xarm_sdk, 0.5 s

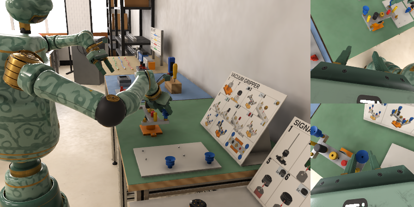R 592 -139 134, 55 35 -76, 52 -85 -1, 35. L 425 258 238, 44 -46 -77, -72 -70 1, 64. Base. Camera 151 -1218 555, 32 89 -32, 94 -34 0
right.set_servo_cartesian([592.1, -139.4, 134.4, -179.0, -40.5, 30.6])
right.set_gripper_position(270)
left.set_servo_cartesian([424.5, 257.9, 237.7, 179.4, -39.4, -45.5])
left.set_gripper_position(493)
base.move(0.0, 0.0, 0.0)

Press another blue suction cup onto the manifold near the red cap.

right.set_servo_cartesian([591.8, -140.2, 128.6, -179.1, -40.6, 30.7])
right.set_gripper_position(193)
left.set_servo_cartesian([424.5, 257.8, 237.7, 179.4, -39.4, -45.5])
base.move(0.0, -0.1, 0.0)
